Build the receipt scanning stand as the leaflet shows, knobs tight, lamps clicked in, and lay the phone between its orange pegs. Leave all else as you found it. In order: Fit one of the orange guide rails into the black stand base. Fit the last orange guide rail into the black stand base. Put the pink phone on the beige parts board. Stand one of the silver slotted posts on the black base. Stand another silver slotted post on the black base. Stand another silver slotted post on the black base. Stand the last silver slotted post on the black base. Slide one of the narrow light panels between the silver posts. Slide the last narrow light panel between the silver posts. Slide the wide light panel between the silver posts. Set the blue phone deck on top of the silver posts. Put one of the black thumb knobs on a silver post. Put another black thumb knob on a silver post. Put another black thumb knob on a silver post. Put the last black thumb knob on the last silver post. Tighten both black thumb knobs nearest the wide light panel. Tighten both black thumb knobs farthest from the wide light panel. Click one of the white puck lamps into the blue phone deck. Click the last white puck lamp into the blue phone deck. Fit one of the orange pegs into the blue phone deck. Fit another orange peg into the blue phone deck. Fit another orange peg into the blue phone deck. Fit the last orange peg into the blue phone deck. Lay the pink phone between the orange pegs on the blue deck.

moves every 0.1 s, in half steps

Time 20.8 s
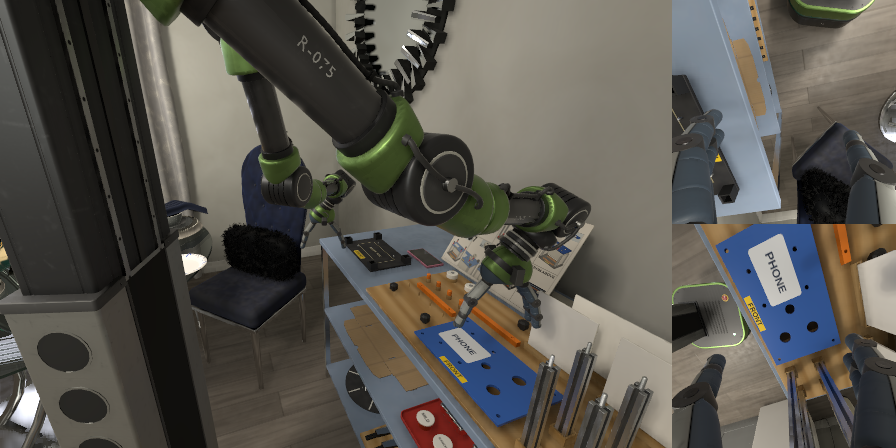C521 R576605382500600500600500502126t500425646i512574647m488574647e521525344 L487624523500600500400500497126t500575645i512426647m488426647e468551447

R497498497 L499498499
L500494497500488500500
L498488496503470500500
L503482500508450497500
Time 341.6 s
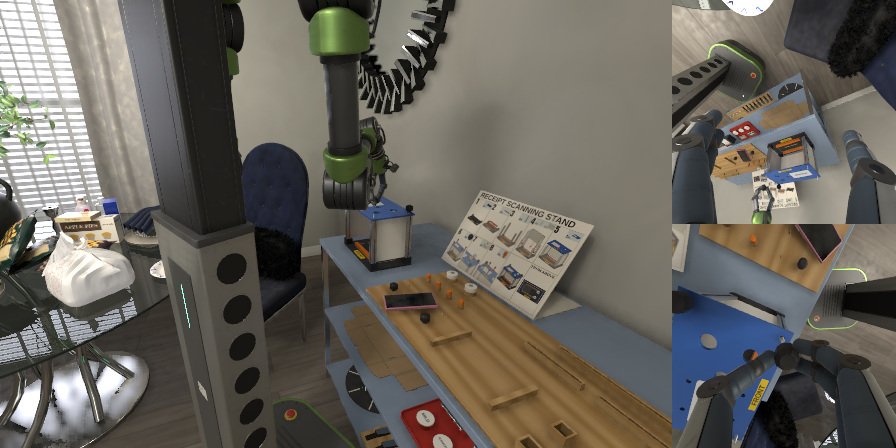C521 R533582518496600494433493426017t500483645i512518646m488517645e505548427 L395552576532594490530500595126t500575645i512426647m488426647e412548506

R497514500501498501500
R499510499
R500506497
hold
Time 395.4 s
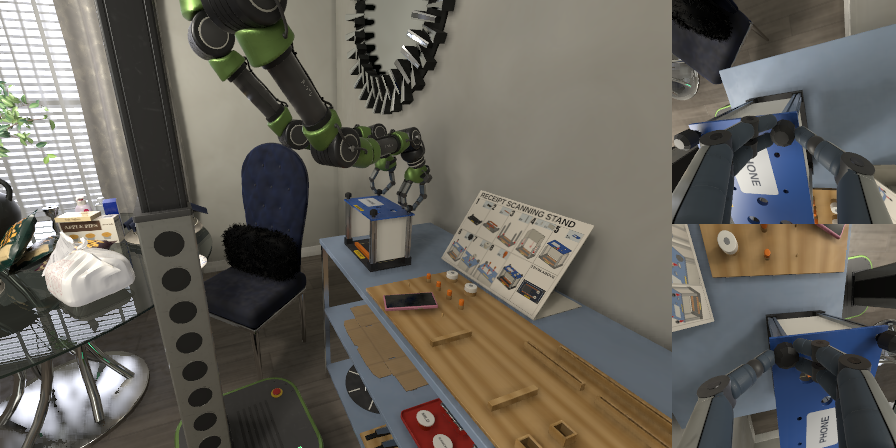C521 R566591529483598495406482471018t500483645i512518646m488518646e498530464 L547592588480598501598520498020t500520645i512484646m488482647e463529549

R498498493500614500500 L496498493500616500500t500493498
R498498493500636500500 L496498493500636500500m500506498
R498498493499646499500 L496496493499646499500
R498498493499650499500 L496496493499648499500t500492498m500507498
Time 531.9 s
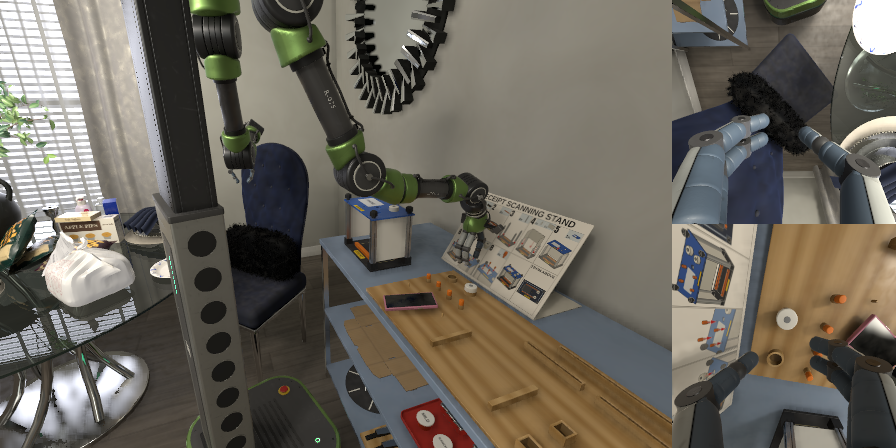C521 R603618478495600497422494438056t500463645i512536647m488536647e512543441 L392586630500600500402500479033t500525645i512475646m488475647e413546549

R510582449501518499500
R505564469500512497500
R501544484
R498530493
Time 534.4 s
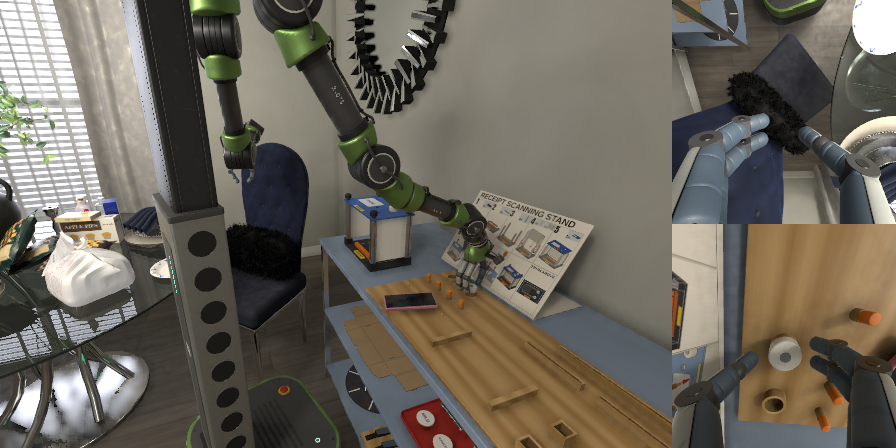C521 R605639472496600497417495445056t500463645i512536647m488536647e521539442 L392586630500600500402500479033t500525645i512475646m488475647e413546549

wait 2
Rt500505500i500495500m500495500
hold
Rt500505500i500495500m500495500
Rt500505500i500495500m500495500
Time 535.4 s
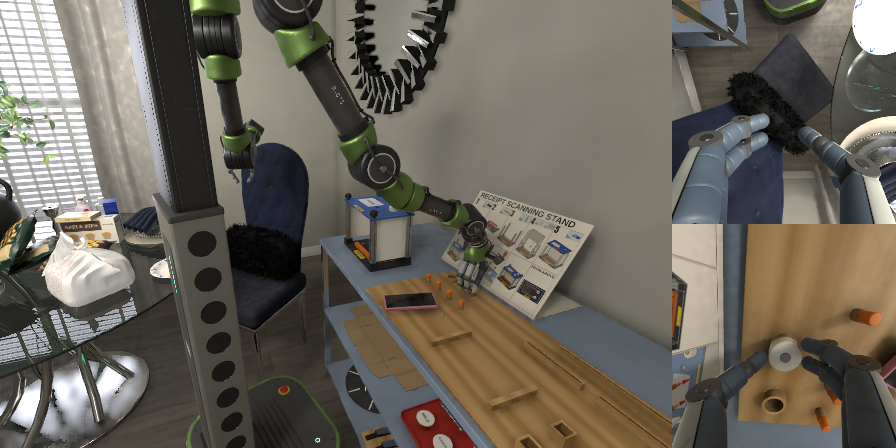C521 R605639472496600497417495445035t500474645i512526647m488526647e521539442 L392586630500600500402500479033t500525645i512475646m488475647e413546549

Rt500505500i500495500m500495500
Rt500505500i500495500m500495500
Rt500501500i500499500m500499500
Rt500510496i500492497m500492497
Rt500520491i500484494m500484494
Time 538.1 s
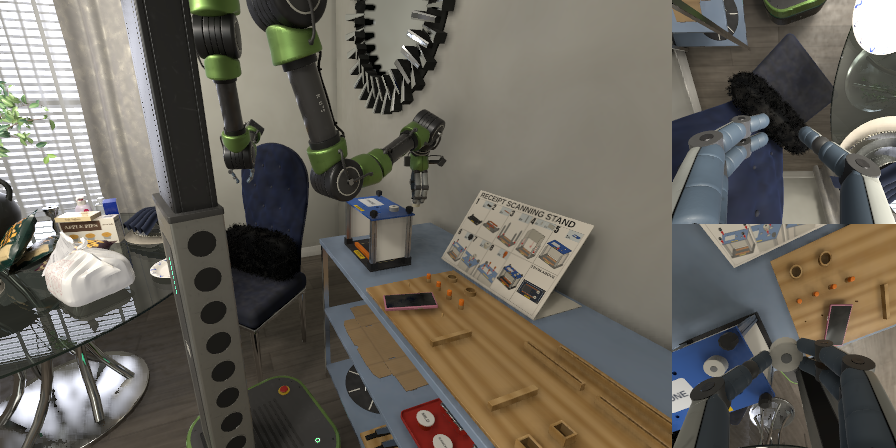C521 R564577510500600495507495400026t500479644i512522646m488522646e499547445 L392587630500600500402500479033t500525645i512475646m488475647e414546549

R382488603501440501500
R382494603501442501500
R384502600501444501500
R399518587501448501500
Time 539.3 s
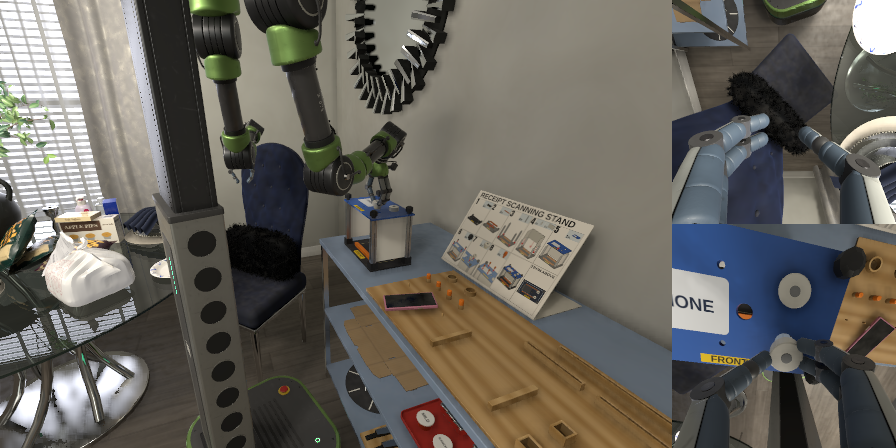C521 R537587533502600496554496416026t500479644i512522646m488522646e495546453 L392587630500600500402500479033t500525645i512475646m488475647e414546549

R500502497
hold
R500500497
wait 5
R499496499497500497500
R499496499496500496500
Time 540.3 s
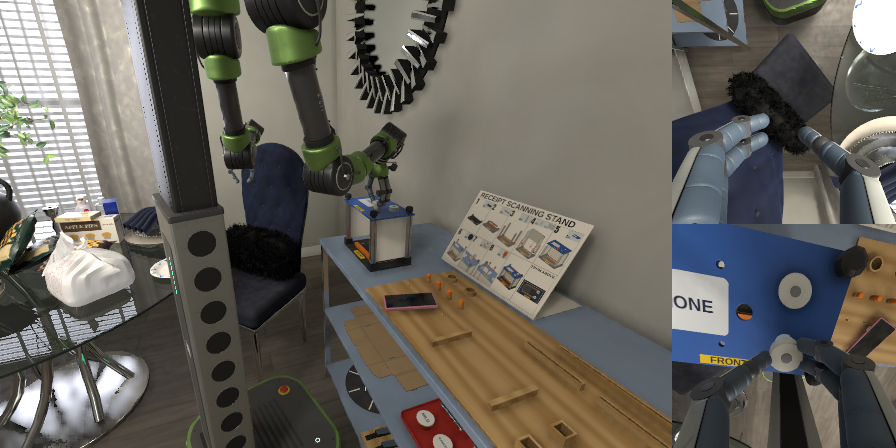C521 R537587533502600496554496416026t500479644i512522646m488522646e495546453 L392587630500600500402500479033t500525645i512476646m488475647e414546549

R499504499494500495500
R499512499
R499518499
R500518497t500522491m500478491
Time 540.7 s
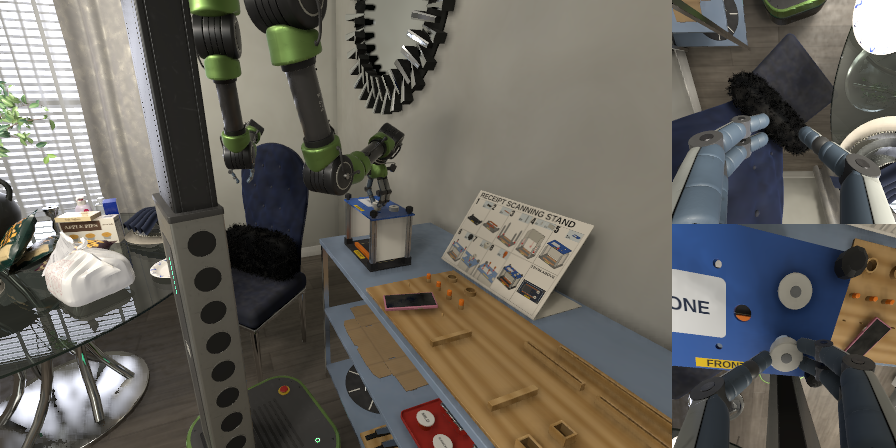C521 R537588534505600493554492416026t500479644i512522646m488522646e494546453 L392587631500600500402500479033t500525645i512475646m488475647e414546549

R498516496
R498516496
R500514497
R500516497
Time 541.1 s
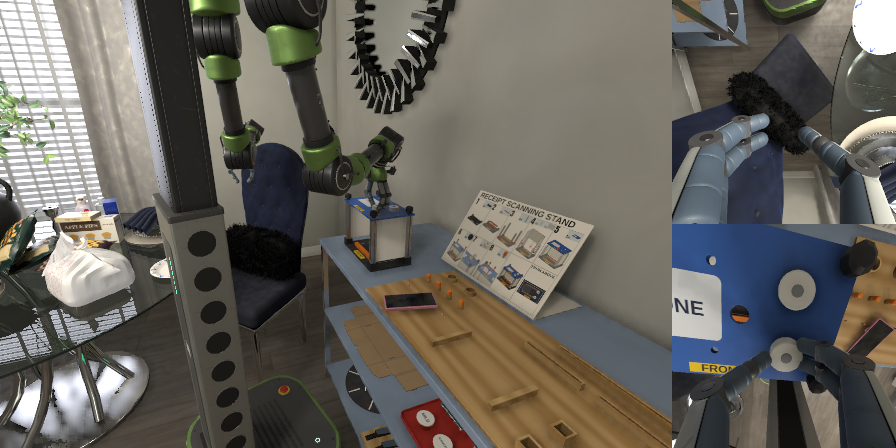C521 R537591533505600493554492416026t500479644i512522646m488522646e494546453 L392587630500600500402500479033t500525645i512475646m488475647e414546549

R500514497
R498516496
R498514496
R500514497
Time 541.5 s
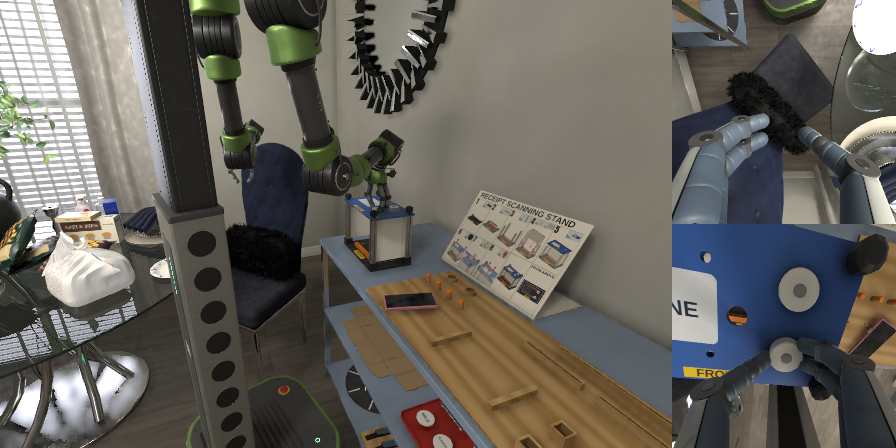C521 R537593534505600493554492416026t500479644i512522646m488522646e494546453 L392587630500600500402500479033t500525645i512475646m488475647e414546549

R500516497
R500520497
R500522497
R498522496
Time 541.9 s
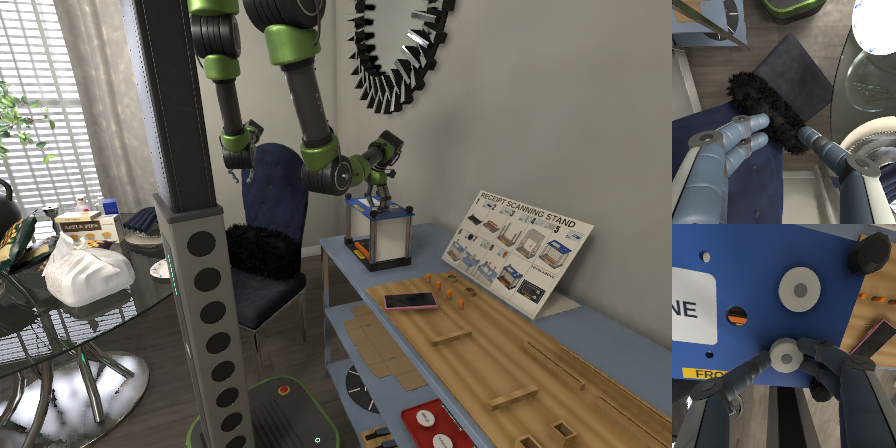C521 R537594534505600494554492416026t500479644i512522646m488523646e494546453 L392586630500600500402500479033t500525645i512475646m488475647e414546549

R500522497t500523490i500480493m500479493
R500520497
R501514496
R501508496
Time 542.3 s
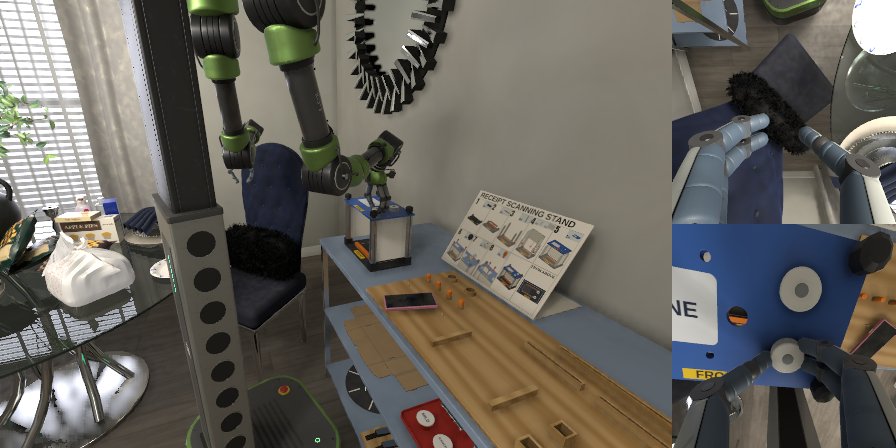C521 R537594534505600493554492416026t500480643i512523646m488523646e494546453 L391587630500600500402500479033t500525645i512475646m488475647e414546549

R501502496
R501498496501500501500
R501496496
R501494496
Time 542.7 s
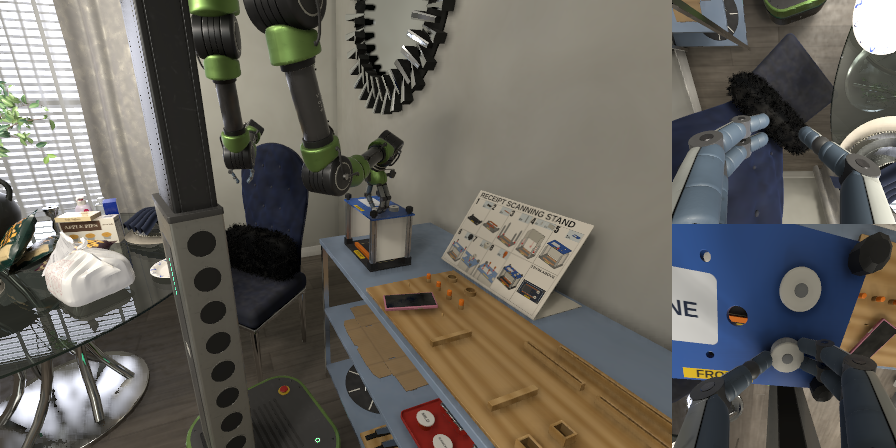C521 R537594534505600493554492416026t500480643i512522646m488523646e494546453 L392587631500600500402500479033t500525645i512475646m488475647e414546549

R500492497
R500494497
R500494497
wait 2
R500498497
R500500497
hold
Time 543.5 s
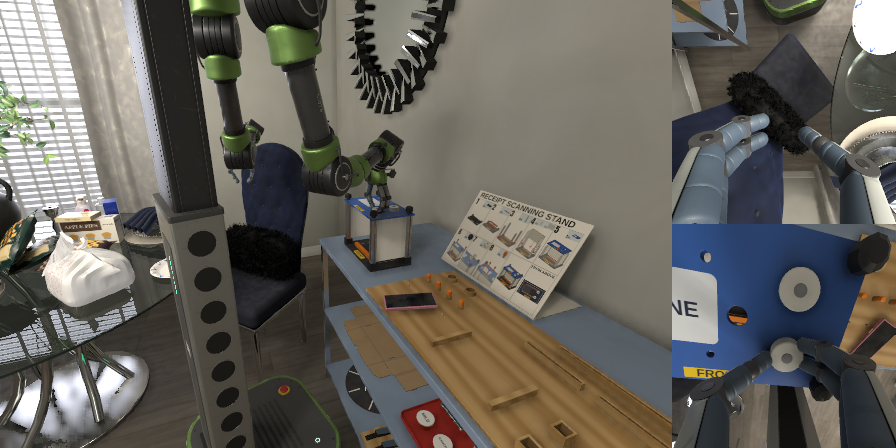C521 R537594534504600494554492416026t500480644i512522646m488523646e494546452 L392586630500600500402500479033t500525645i512475646m488475647e414546549

hold
Rt500518493i500485495m500484495
Rt500506498i500495499m500494499
Rt500499500i500501500m500501500
Rt500498500i500502500m500502500
Rt500497500i500503500m500503500
Rt500497500i500504500m500504500
Rt500492501i500507500m500507500
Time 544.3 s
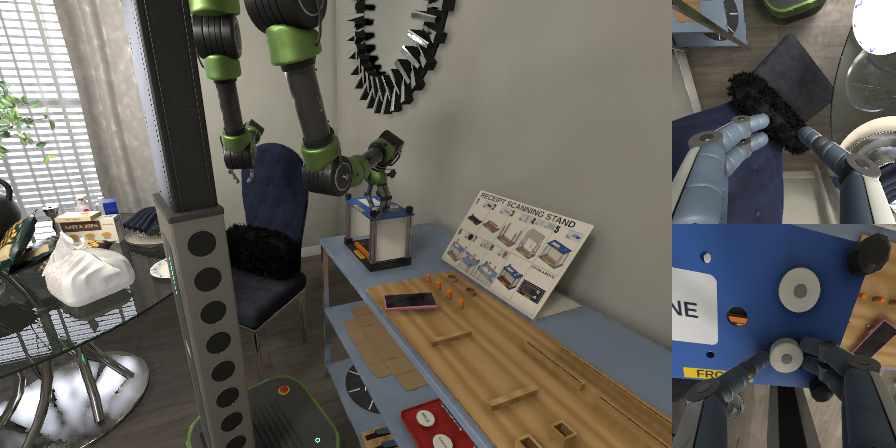C521 R537594534505600494554492416035t500475644i512527647m488527647e494546452 L392587631500600500402500479033t500525645i512475646m488475647e414546549

Rm500505500
Rt500494501
hold
Rt500497501
hold
Rt500497501
hold
Rt500497500
hold
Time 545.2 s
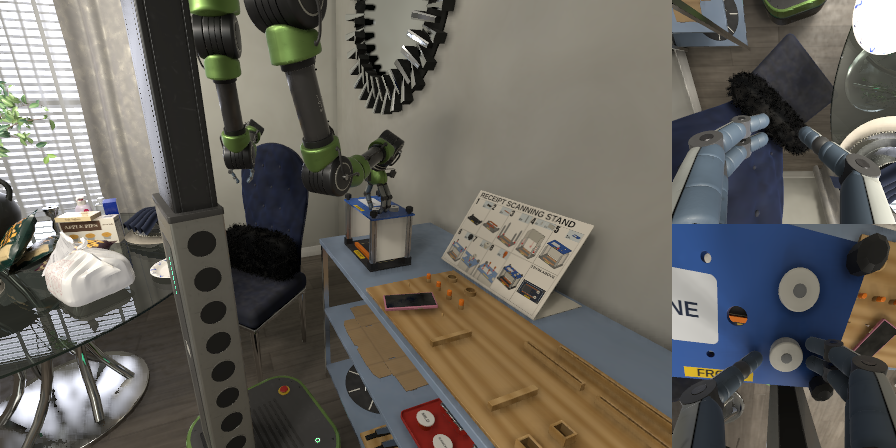C521 R537593533504600494554493416048t500467645i512532647m488531647e494546452 L392587630500600500402500479033t500525645i512475646m488475647e414546549

hold
R500488497
R500478497
R500470497t500499500
R500470497t500501500
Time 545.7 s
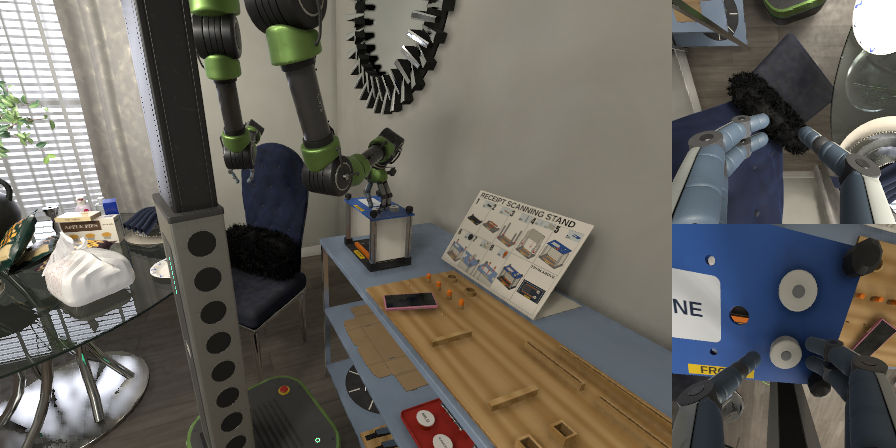C521 R537591534504600494554493416049t500465646i512532647m488531647e494546453 L392587631500600500402500479033t500525645i512476646m488475647e414546549

Rt500502500
hold
hold
hold
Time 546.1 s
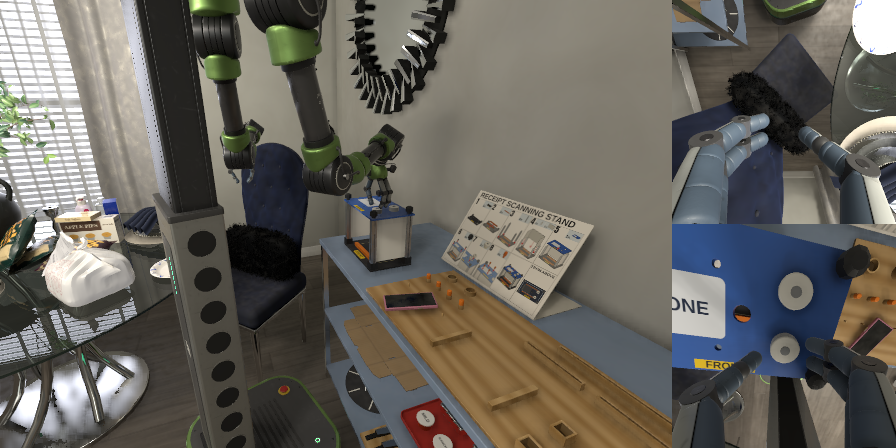C521 R537589534505600494554492416047t500467646i512532647m488531647e494546453 L392587630500600500402500479033t500525645i512475646m488475647e414546549

hold
R509474484t500505500i500495500m500495500
R524454468
R550452440499500499500t500505500i500495500m500495500
R574470416t500505500i500495500m500495500
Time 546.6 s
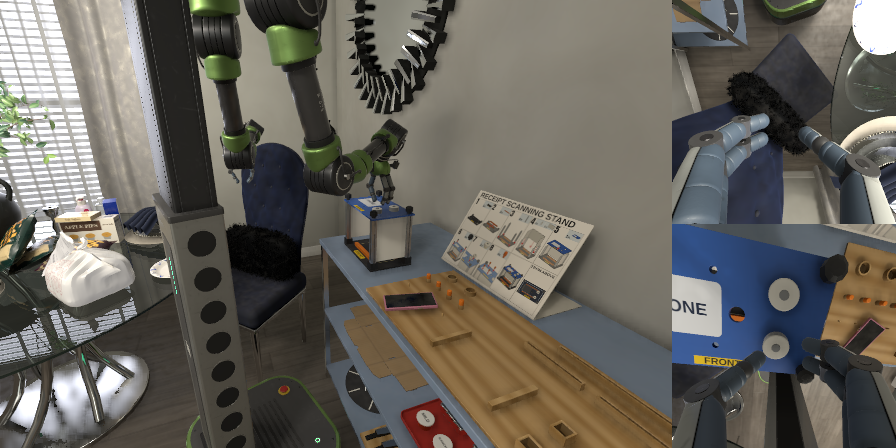C521 R539585531505600494554493416040t500471646i512528647m488528647e495546452 L392587631500600500402500479033t500525645i512475646m488475647e414546549

R589492397t500505500i500495500m500495500
R595510389497500500500t500502500i500499500m500498500
R594532391t500506498i500496499m500495499
R589556397t500502500i500499500m500498500
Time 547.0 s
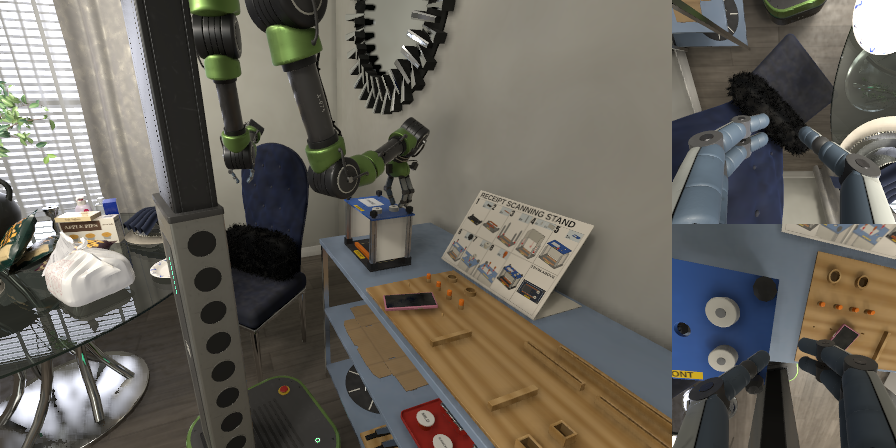C521 R554584515505600493554492416029t500476645i512523646m488523646e498546448 L392586630500600500402500479033t500525645i512475646m488475647e414546549

R578582408t500505499i500496499m500496499
R567602420497498497500t500499501i500500501m500501501
R556618432497498497500m500501500
R548626440
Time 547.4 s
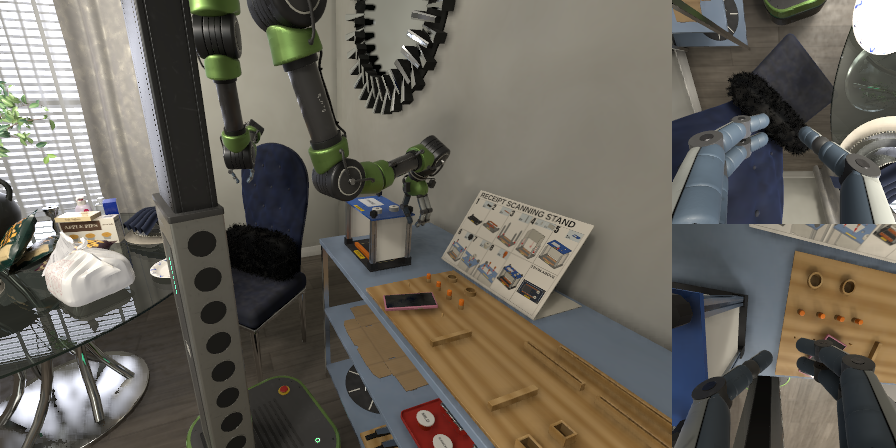C521 R565596503505600492554491417025t500479645i512522646m488521647e501546444 L392587630500600500402500479033t500525645i512476646m488475647e413546549

R542630446
R538630451499500499500
R534620455
R529606464499500499500
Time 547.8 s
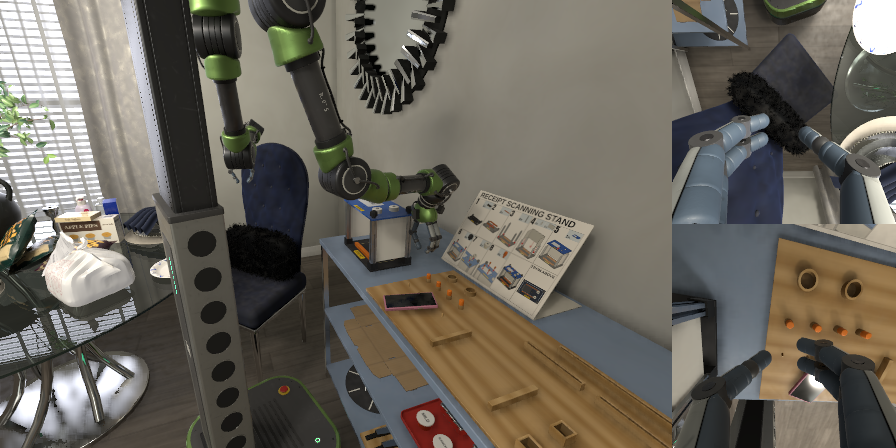C521 R572619494505599491555490417027t500478646i512522647m488522646e505545444 L392587630500600500402500479033t500525645i512475646m488475647e413546549

R520584472
R511564483
R504544490
R500530494
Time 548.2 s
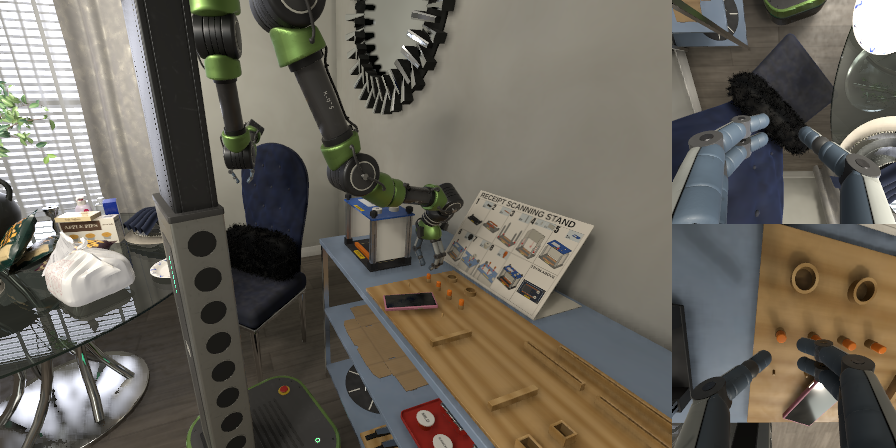C521 R575630491505599490555489417027t500478646i512522647m488522646e509544445 L392587630500600500402500479033t500525645i512475646m488475647e413546549

R500518497
R500512497
hold
hold
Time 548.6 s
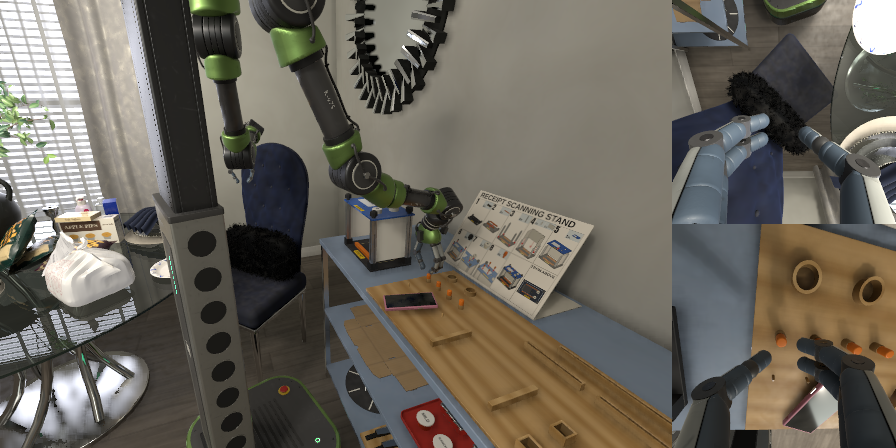C521 R575633491506599490555489417027t500478646i512522647m488522646e510543445 L392587630500600500402500479033t500525645i512475646m488475647e413546549

hold
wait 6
R499510499
R497520500
R497528500
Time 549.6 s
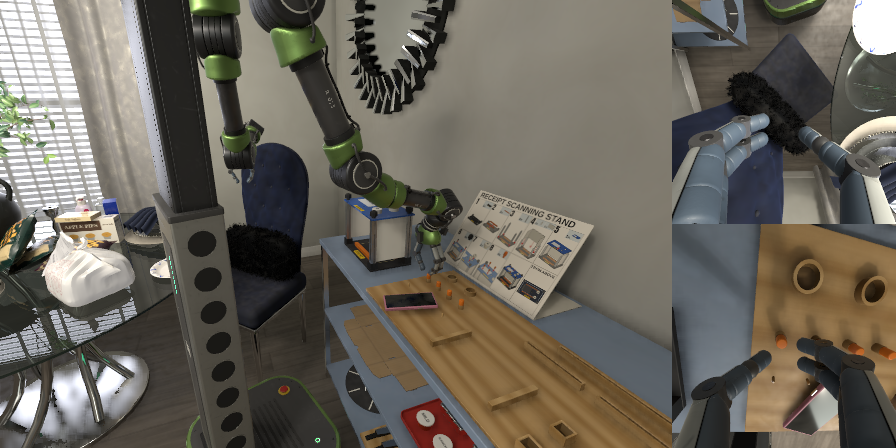C521 R575634491506599490555489417027t500478646i512522647m488522646e511543446 L392587630500600500402500479033t500525645i512475646m488475647e413546549

R497528500
R499524499
R500518500
R500514497
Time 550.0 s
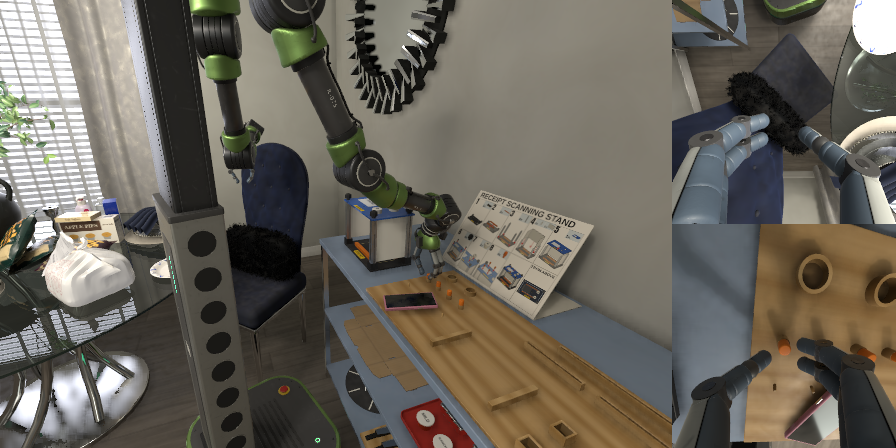C521 R575639491506599490555489417027t500478646i512522647m488522646e513542447 L392587630500600500402500479033t500525645i512475646m488475647e413546549

hold
R500504497
hold
hold
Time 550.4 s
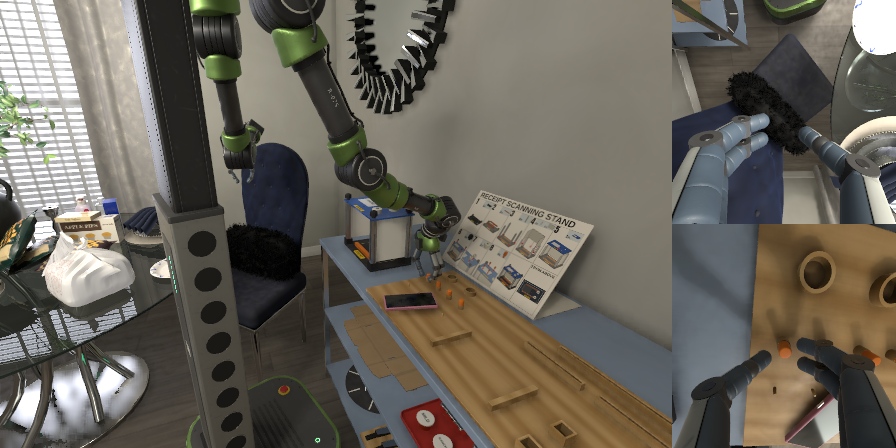C521 R575640491506599490555489417027t500478646i512522647m488522646e514541447 L392587630500600500402500479033t500525645i512475646m488475647e413546549

hold
Rt500504500i500495500m500497501
Rt500505500i500494500m500496501
Rt500505500i500494500m500495500
Rt500505500i500494500m500494500
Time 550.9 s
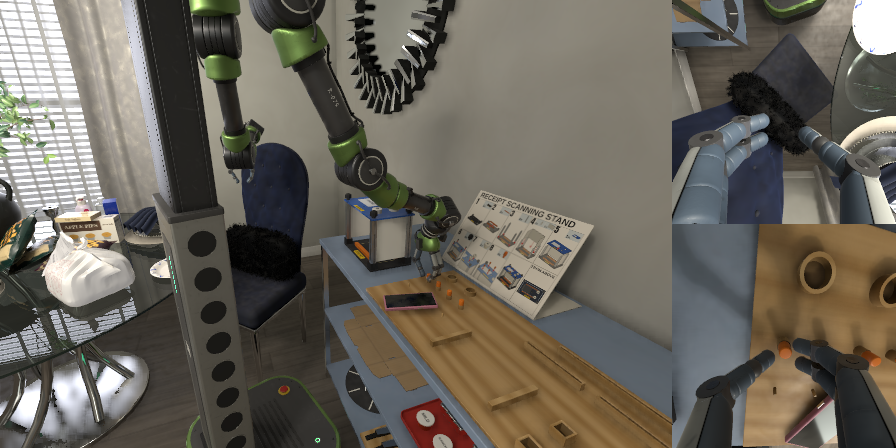C521 R575640491506599490555489417019t500482646i512517647m488518647e514541447 L392587630500600500402500479033t500525645i512475646m488475647e413546549

Rt500505500i500494500m500494500
Rt500505500i500494500m500494500
Rt500505500i500494500m500494500
Rt500501500i500499499m500494500
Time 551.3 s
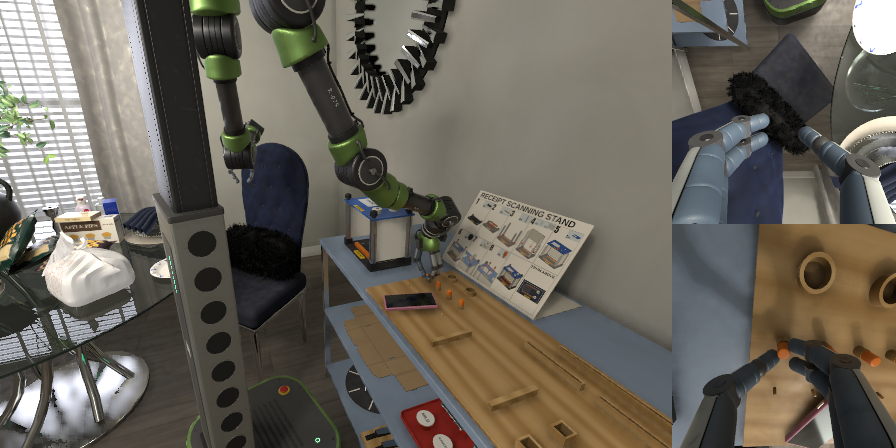C521 R575640491506599490555489417008t500487646i512513648m488511647e514541447 L392587630500600500402500479033t500525645i512475646m488475647e413546549

Rm500494500
Rt500503499i500495498m500498499
Rt500508497i500492498m500497498
Rt500511495i500489496m500495496
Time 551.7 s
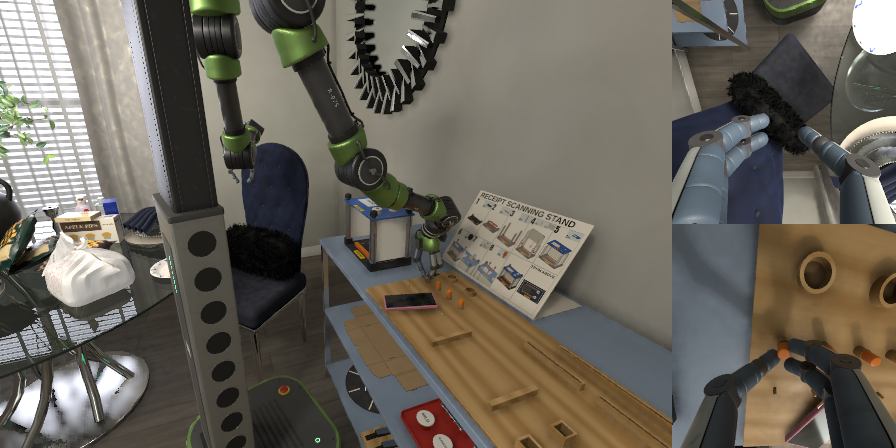C521 R575640491506599490555489417004t500488646i512512647m488506646e514541447 L392587630500600500402500479033t500525645i512475646m488475647e413546549

Rt500512495i500488496m500494497
Rt500510496i500487495
Ri500486495
Rt500508497
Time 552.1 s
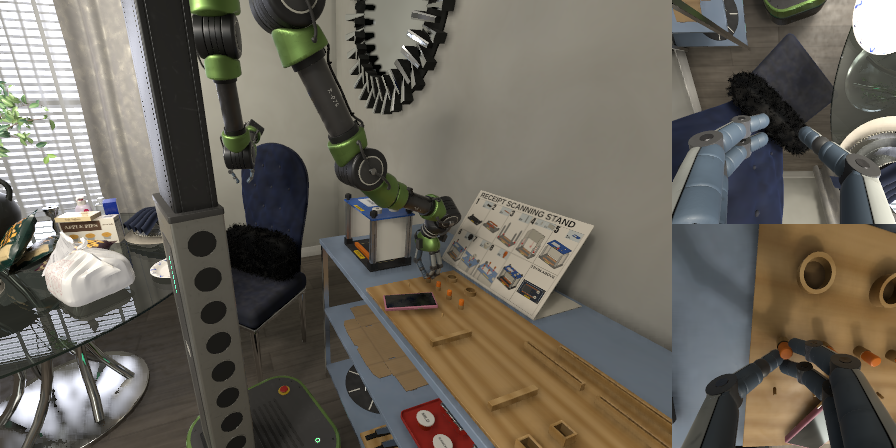C521 R575640491506599490555489417000t500491645i512513648m488501644e514541447 L392587630500600500402500479033t500525645i512475646m488475647e413546549

hold
hold
R494468503
R489434509
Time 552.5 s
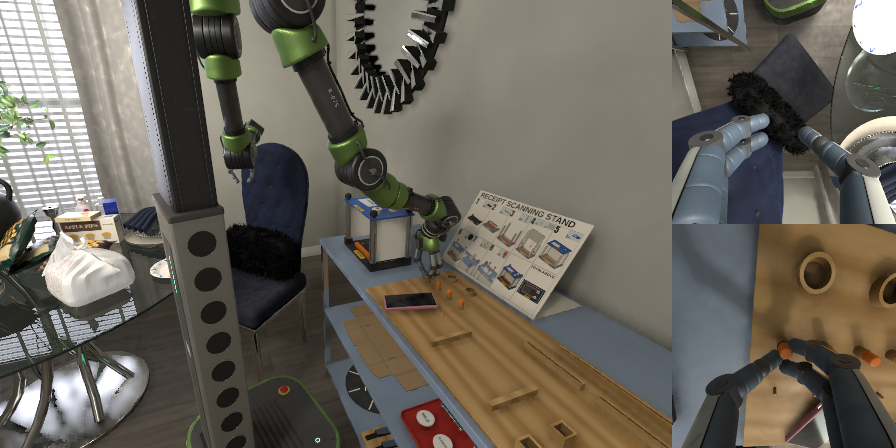C521 R575639491506599490555489417000t500490645i512513648m488501644e513541447 L392587630500600500402500479033t500525645i512475646m488475647e413546549

R477398522
R463380534
R455368545
R449364551
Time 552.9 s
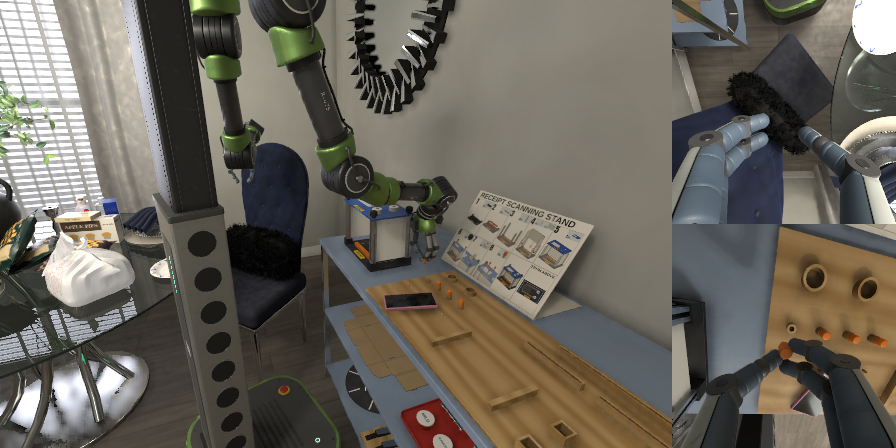C521 R571623496506599491555489417000t500490645i512513648m488501644e504545445 L392586630500600500402500479033t500525645i512475646m488475647e413546549

R448364553
R449364554
R448366558
R448368564500500500500
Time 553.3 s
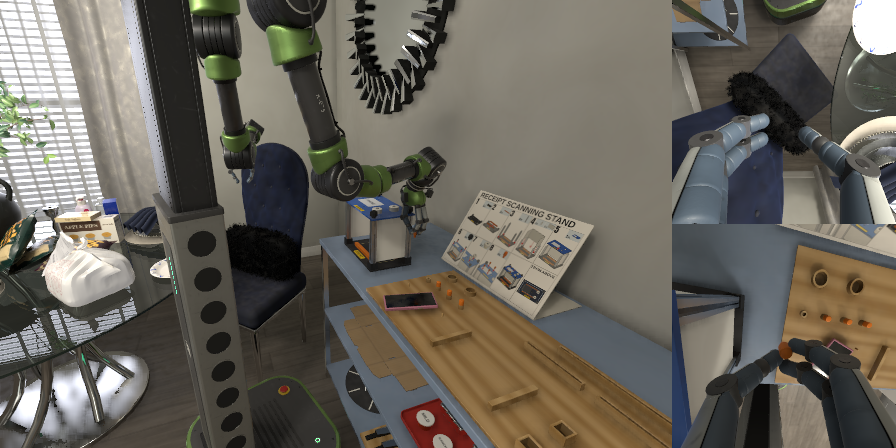C521 R564605504506599491555489417000t500490645i512513648m488501644e499547445 L392587630500600500402500479033t500525645i512475646m488475647e414546549

R449376575
R450384585
R452396598
R454408610t500508497i500485494
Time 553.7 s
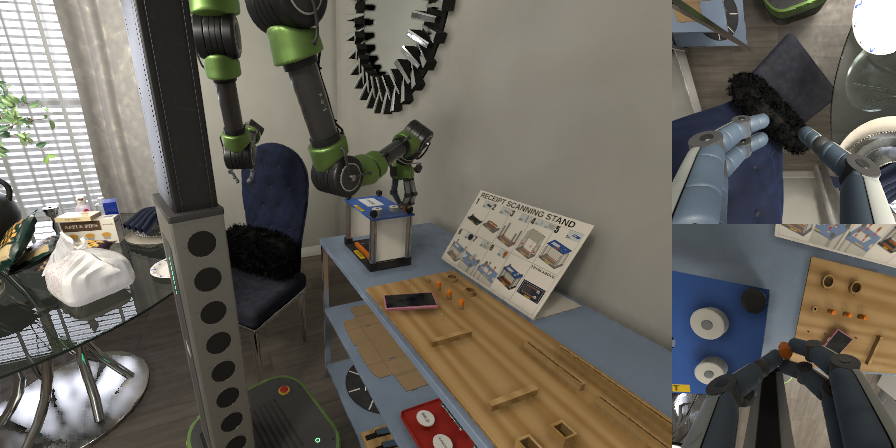C521 R556584518507599490554488417000t500490645i512513648m488501644e500545451 L392587630500600500402500479033t500525645i512475646m488475647e414546549

R459426623
R460442633
R465462640
R469476644
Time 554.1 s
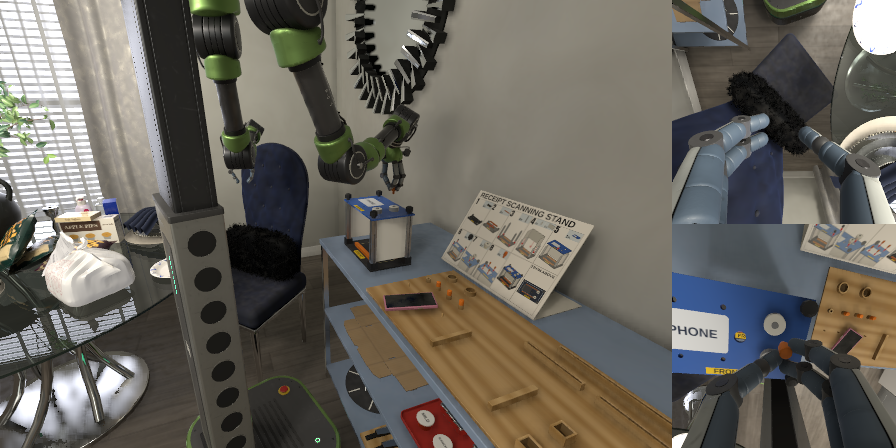C521 R550575535506599490554488417000t500490645i512513648m488501644e504540463 L392587631500600500402500479033t500525645i512475646m488475647e414546549

R474486648
R475496647
R475512644
R477532632
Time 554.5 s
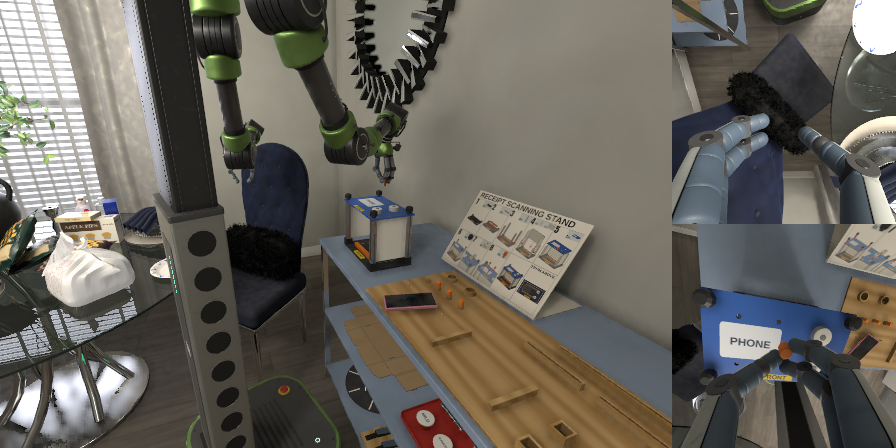C521 R546573561506599490555488417000t500490645i512513648m488501644e507530479 L392587631500600500402500479033t500525645i512475646m488475647e414546549

R482556604
R488572571
R493574537
R498564514503502500500
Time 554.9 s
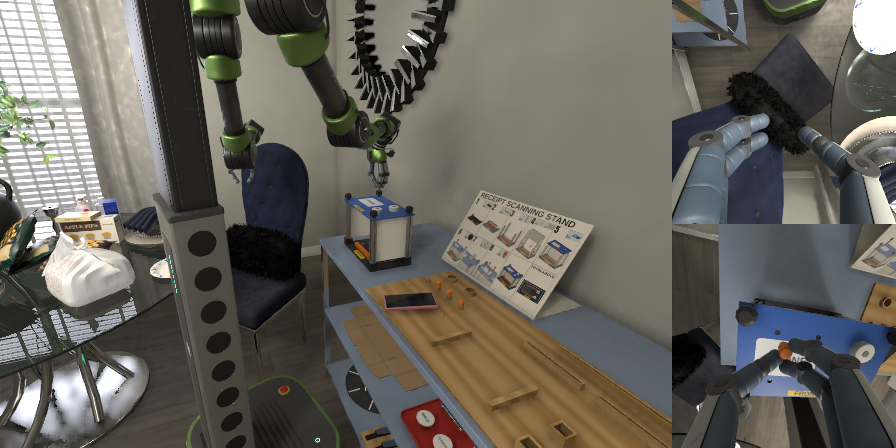C521 R543582575506599489555488417000t500490645i512513648m488501644e509521490 L392587631500600500402500479033t500525645i512475646m488475647e414546549

R500548500
R500532497
R500520497
R500512497
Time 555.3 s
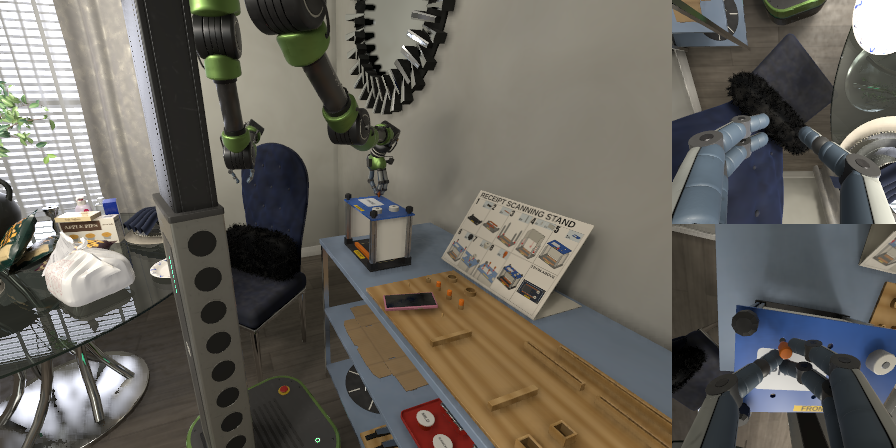C521 R543589576506599490554489417000t500490645i512513648m488501644e509520491 L392587630500600500402500479033t500525645i512475646m488475647e414546549

hold
hold
hold
hold
hold
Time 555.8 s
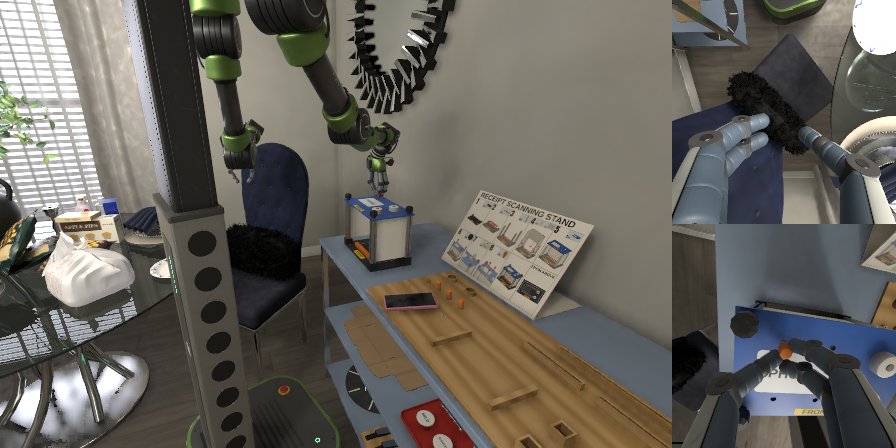C521 R544590576506599490554489416000t500490645i512513648m488501644e510520491 L392587630500600500402500479033t500525645i512475646m488475647e414546549

hold
Rt500507497i500484493
hold
hold
R498494496
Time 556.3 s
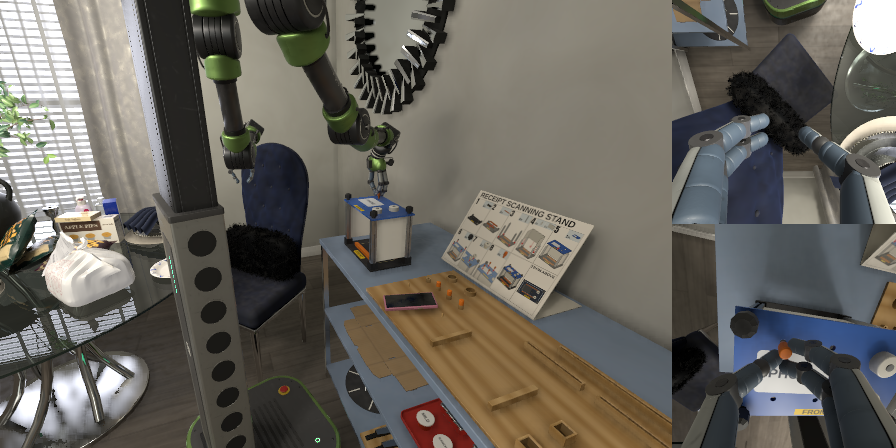C521 R544590576506599490554489416000t500490645i512513648m488501644e510520490 L392587631500600500402500479033t500525645i512475646m488475647e414546549

R498492496499500499500
R498496496
R498502496
R498508496
